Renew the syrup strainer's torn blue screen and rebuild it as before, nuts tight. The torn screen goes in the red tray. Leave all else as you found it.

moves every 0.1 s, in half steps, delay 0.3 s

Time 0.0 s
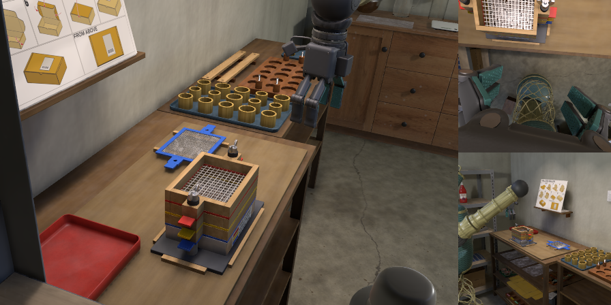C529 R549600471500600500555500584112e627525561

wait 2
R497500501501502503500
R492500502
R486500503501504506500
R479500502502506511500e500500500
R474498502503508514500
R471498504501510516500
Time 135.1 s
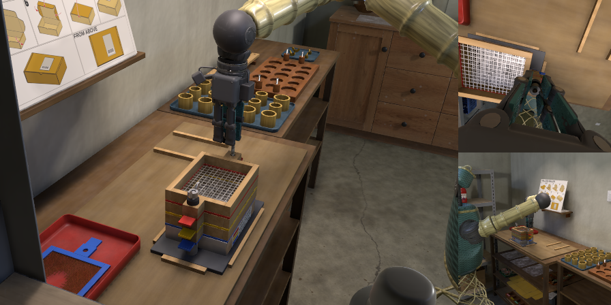C529 R506624491500600500542500591019e586549578

R505510496
R505512496
R505514496
R498508499e496510502
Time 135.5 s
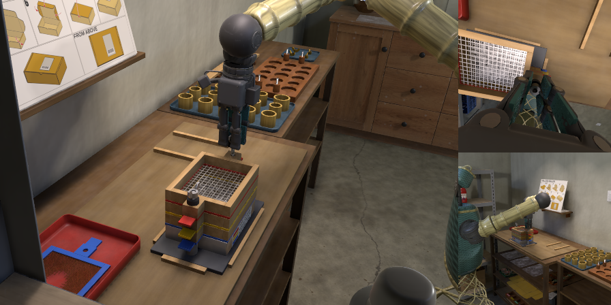C529 R508625490499600500542500591019e587548579

R496504499
R496508499
R497512498
R498518499
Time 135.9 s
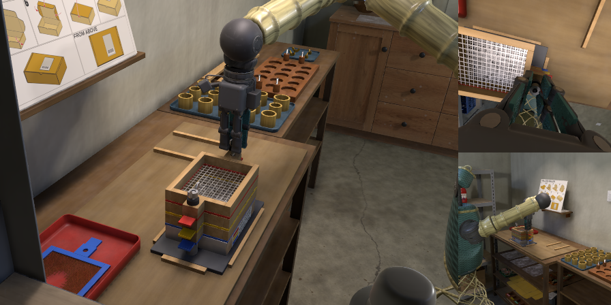C529 R509627489500600500542500591019e586549579

R500520500
R500514500
hold
hold
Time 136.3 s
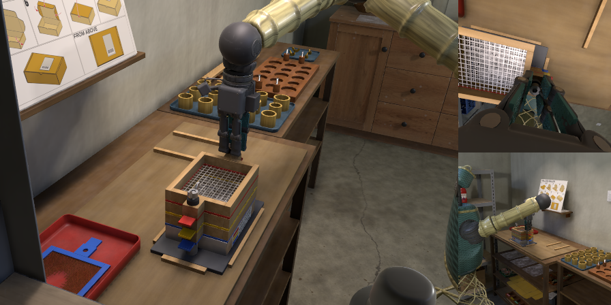C529 R509630489500600500542500591019e586550579

R500502500500500500535
hold
hold
hold
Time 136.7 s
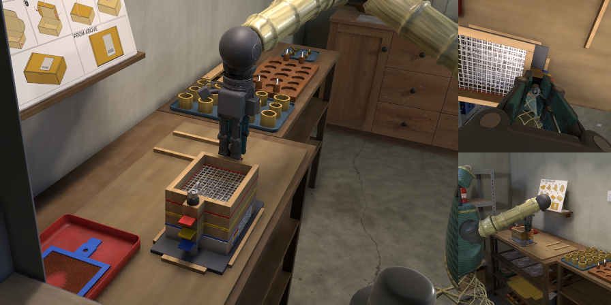C529 R509631489500600500542500591019e585551579

hold
hold
R501486498e502498501
R500460500e507488500
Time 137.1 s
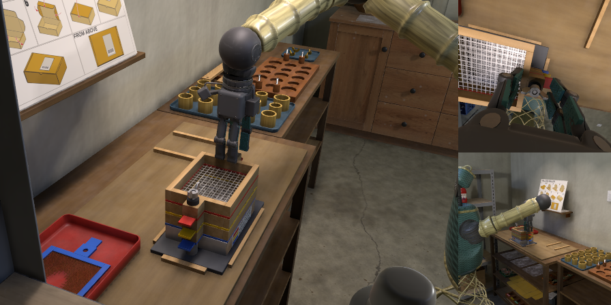C529 R509632489500600500542500591054e585551579

R497442501503496509500e518472502
R493438503507488525500e530462506
R485452507511480544500e541458514
R479474512517472563500e549466524
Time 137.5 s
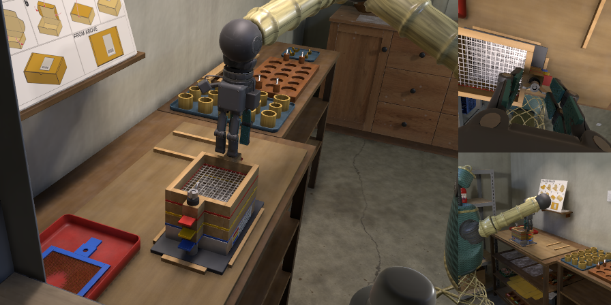C529 R508626490499600500542500591054e586550579

R476488513518470569500e546480529
R480492508517472560500e537492528
R487498505513480545500e523504523
R494508501506488526500e510510514
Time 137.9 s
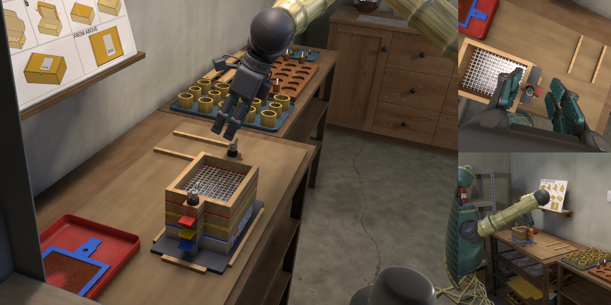C529 R505617492462592508525502597054e595542582

R498512499502494511500
R498508499
hold
hold
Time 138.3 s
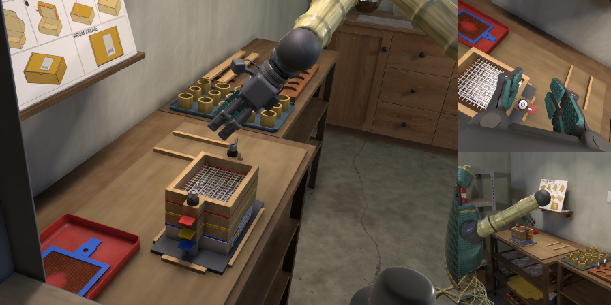C529 R502618493437577508512500599054e600542587

hold
hold
hold
R500502500
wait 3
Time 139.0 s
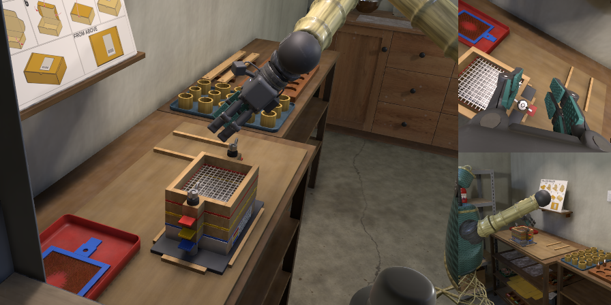C529 R502618493436577508511500599054e600542587

R500506500500500500460
R501512503500500500460
R501518503500500500460
R502520504500500500462
R513514516
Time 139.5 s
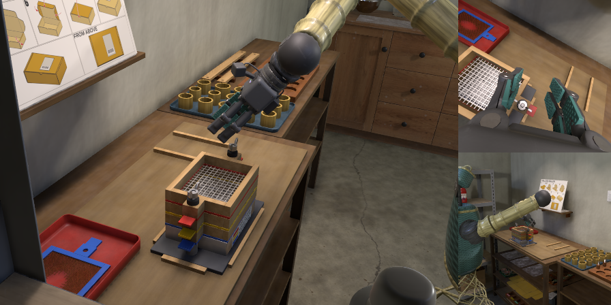C529 R502620493436577508511500599048e600542587

R525504527
R537500516e526504523
R541500490e510500510
R527502465
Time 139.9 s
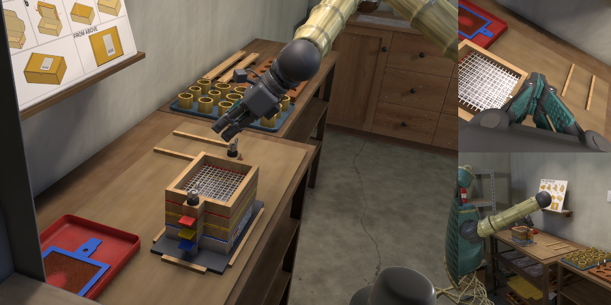C529 R504623496436577508511500599000e600544589

R509500448
R496500442
R488500443
R473502455e461502466
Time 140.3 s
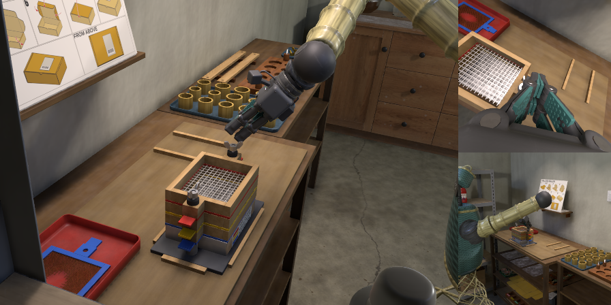C529 R511623493436577508511500599000e603544590

R457502478e470512480
R459504513
R471502538
R489500551499500502500
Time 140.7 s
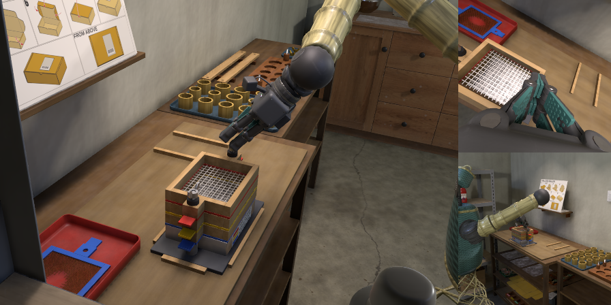C529 R507623483436577508512499599000e594541582

R503500556
R514500553e541512543
R528500541
R540500513
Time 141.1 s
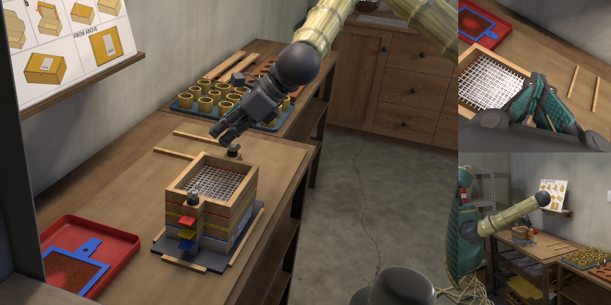C529 R502623490436577507512500599000e596544584

R543500483
R526502462
R506502449e464492468
R494500442e457494460
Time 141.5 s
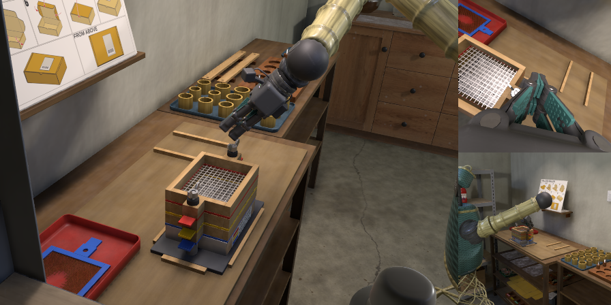C529 R509623497436576507512500599000e604545592

R485500444e456494458
R473502455e462500464
R455502481e473506479
R460502516e496510502
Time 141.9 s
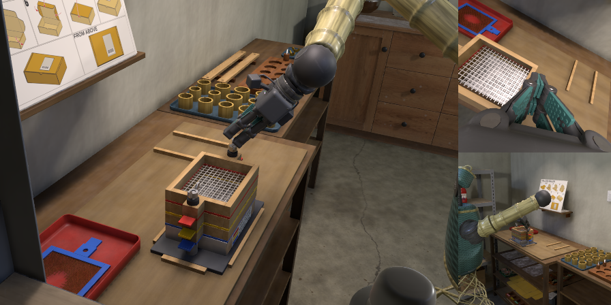C529 R510623487436576508512500599000e598542586

R474500541e516512523
R493500553e531512536
R504500554e538510541
R518500551e542510541
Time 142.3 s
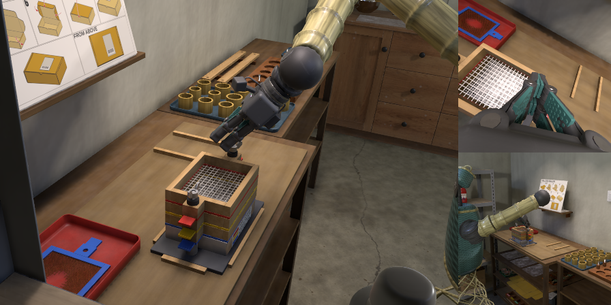C529 R502624486436577508512500599000e593543581

R532502539e539504534
R539500510e525496517
R540500481e504490498
R524502458e482490480
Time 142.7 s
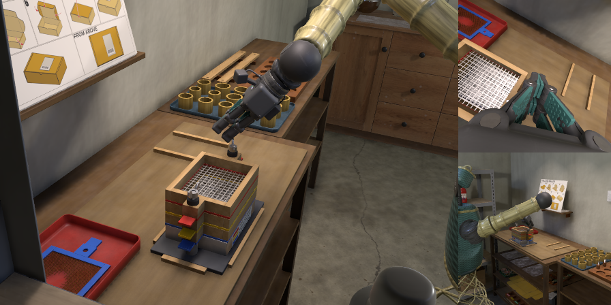C529 R504624496436577507512500599000e600545590

R505500447e463490465
R491500443
R484500445
R472502456
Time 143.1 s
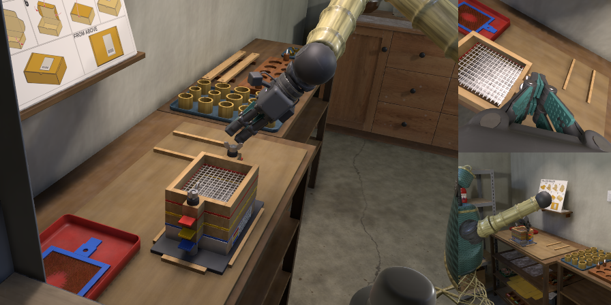C529 R511624492436576508512500599000e602544590

R455502484
R460504519e497516508
R477502545e518520530
R493500556e535514541
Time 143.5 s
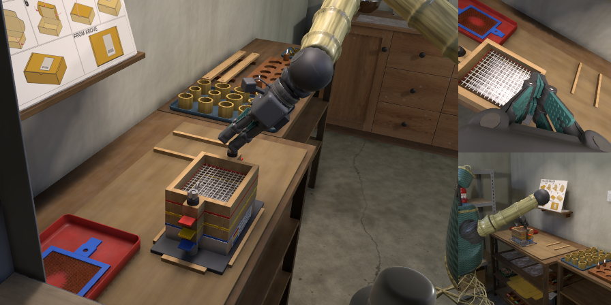C529 R506623483436576508512499599000e594542581

R505500557e540510540
R519500550e542508538
R534500535
R540498506
